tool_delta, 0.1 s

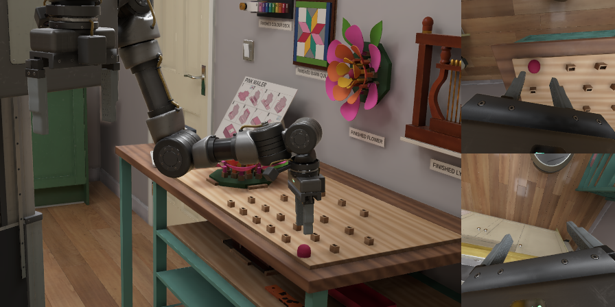R -206 172 907, 0 100 0, 59 0 81, 110. L 180 510 1461, 6 100 2, -18 -1 98, 50. Base. Camera 1432, 1 23 97, 100 -2 0

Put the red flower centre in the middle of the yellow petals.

R500500500 L503489515500506503500
